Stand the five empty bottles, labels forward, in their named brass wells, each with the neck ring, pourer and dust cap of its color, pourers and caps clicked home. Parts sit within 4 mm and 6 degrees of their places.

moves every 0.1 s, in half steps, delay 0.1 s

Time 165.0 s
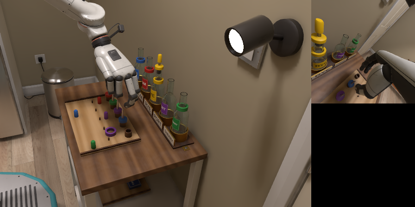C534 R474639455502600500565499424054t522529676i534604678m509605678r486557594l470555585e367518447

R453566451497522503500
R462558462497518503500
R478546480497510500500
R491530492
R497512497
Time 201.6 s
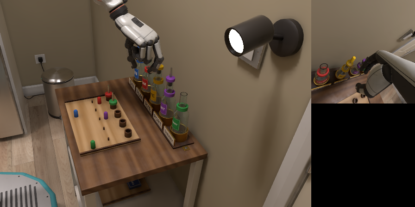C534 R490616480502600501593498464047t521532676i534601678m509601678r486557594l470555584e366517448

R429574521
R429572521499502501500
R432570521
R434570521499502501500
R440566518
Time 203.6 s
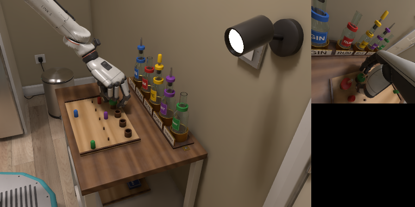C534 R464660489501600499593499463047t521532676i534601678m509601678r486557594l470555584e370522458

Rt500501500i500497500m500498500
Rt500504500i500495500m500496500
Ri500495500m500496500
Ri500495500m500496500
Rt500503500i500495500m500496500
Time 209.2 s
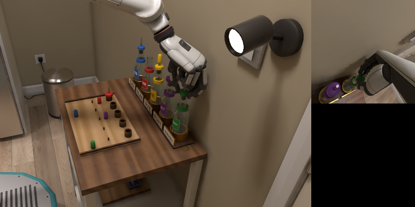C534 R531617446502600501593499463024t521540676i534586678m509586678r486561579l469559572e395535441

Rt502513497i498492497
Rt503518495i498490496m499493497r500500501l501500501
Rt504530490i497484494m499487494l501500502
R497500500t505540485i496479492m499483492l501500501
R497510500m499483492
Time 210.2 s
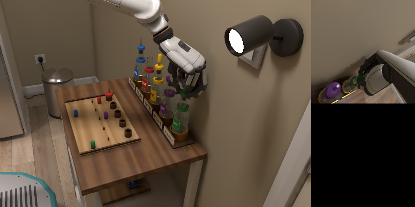C534 R531618446504600501593497463022t522542676i535584678m509585677r485561580l468559572e395535441

R496562499
R494558500i492473489m497475488
R496542502
R496524502
R497510500
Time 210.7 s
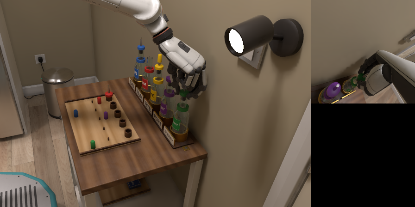C534 R531618446503600501593498463022t520541676i534584678m508585676r485561580l468559572e395535441

R496496499
R496486499
R496478499
R497480500t506550478i495474489m499477489r500501499
Rt507555474i495471487m499475487
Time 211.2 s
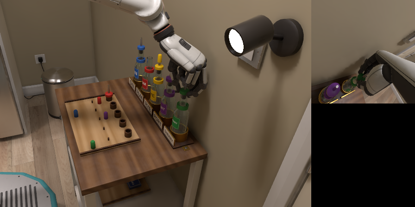C534 R531615446502600501593498463022t521541676i534585678m508585677r485561579l468559572e395535441

Rt507553476i495473488m500476488
Rt506547480i495477490m500479490r500501499l500501499
Rt506548480
Rt507555474i494473488m498474487l501500500
R499500499
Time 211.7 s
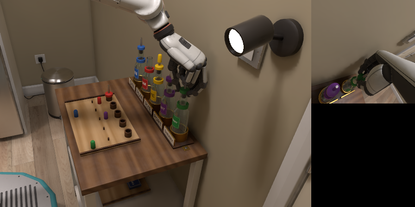C534 R531615446502600501593498463021t521541676i535584678m508585677r486562578l468560571e395535441

R499506499
R497510500
R497510500
R497504500
R497498500
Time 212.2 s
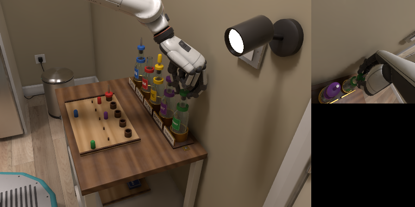C534 R531618445502600501593498463021t521541676i537583678m511585677r486562579l469560571e395535441

hold
Rt508556473
R497500500t506546481i493479491m497478489
Rt502519495i497492497m498491496
Rt500499500i500501500m500500501l500500501
Rt500499500m501501500l500500501
Rt500499500i500502500m501502500l501500500
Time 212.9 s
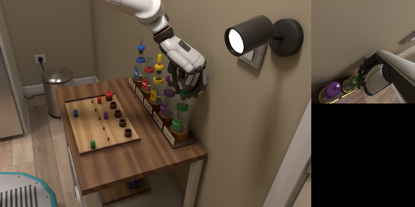C534 R531618446502600501593498463026t521538677i537585678m511586677r486562579l468560572e395535441

Rt500500499i500502500m500503500l501500500
Rt500497499i500506500m500505500r500499501l501499501
Rt500493500i499513500m499512500r500497506l501497504
Rt500492500i498513500m499512500r500498505l501497508
Rt501497500i497509500m498507500r500497509l501498505
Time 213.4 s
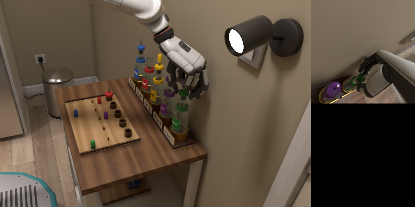C534 R531618446502600501593499463045t521532676i536597678m510598677r486559583l469557576e395535441

Ri498503500r500499506l502497504
Rt500502500r500500505l501498504
R499494499r500500503
R499476499r500500503
R497454500l501501502
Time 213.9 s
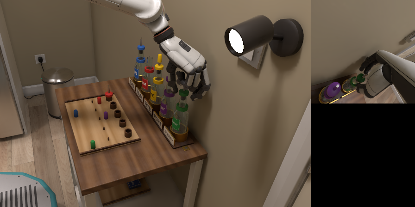C534 R531616445502600501593499463047t521532676i534600678m509600677r486558591l470554582e395535441

R497426500r500499502
R499406501r500499502l500501502
R490396507
R479402516
R455444534
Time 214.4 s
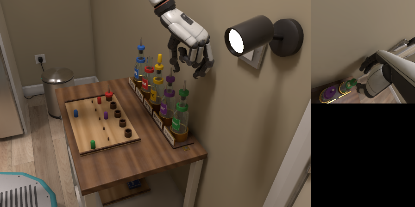C534 R529592447502600501593498463047t521532676i534600678m509600677r486557594l469555585e391532441

R433494552
R423534560499500501500
R426550557
R427560555
R427558555
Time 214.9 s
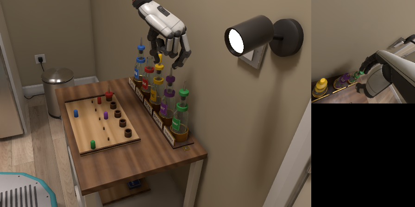C534 R510600462503600501593498463047t521532676i534600678m509600677r486557594l469555585e376522445

R426558554
R427558553499500501500
R427560555
R430556555
R429556554500500503500
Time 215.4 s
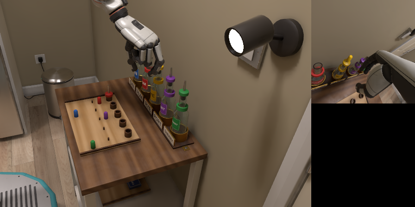C534 R490616478503600500593497463047t521532676i534600678m509600677r486557594l469555585e366517448

R427558553
R429558554
R429558554
R430556552499500501500
R430556552
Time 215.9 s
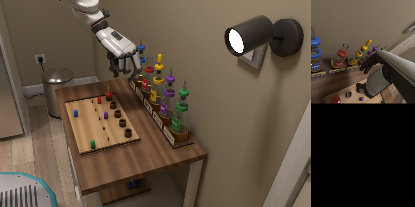C534 R471633493502600499593498463047t521532676i534600678m509600677r486557594l469555585e362517452

R431556551
R437554545
R456548530
R478542515
R492524503
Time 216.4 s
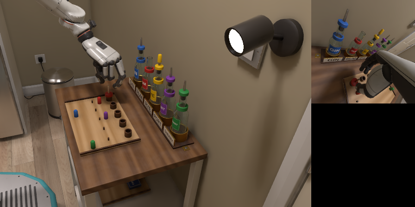C534 R457647504502600499593498463047t521532676i534600678m509600677r486557594l469555585e363519459

hold
hold
hold
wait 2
R501498499
R503498497
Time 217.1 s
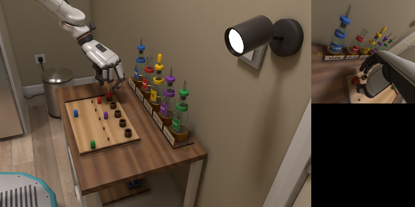C534 R457648504501600499593498463047t521532676i534600678m509600677r486557594l469555585e363519459

hold
hold
hold
R497514497
R496532496
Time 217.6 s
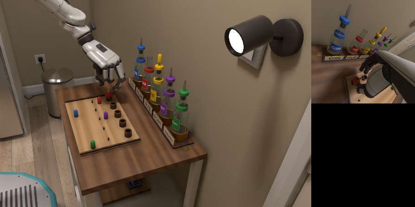C534 R457649504501600499593499463047t521532676i534600678m509600677r486557594l469555585e364519460

R496540496
R498534496
R500530497
R499526499
R499514499
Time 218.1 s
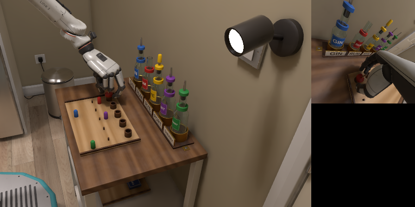C534 R457659503501600499593499463047t521532676i534600678m509600677r486557594l469555585e368523464

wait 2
Rt500502500i500498500m500498500
Rt500504500i500496500m500496500
Ri500496500
Rt500503500i500496500m500496500
Rt500503500i500496500m500496500
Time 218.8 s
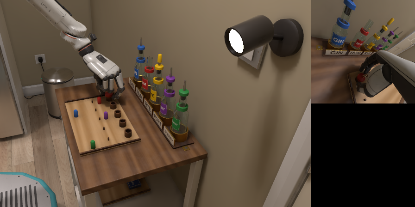C534 R457660503501600499593499463039t521536676i534596678m509597677r486557594l469555585e368523464

Ri500496500
Rt500503500i500496500m500496500
Rt500503500i500496500m500496500
Rt500503500i500496500
Rt500503500i500496500m500496500
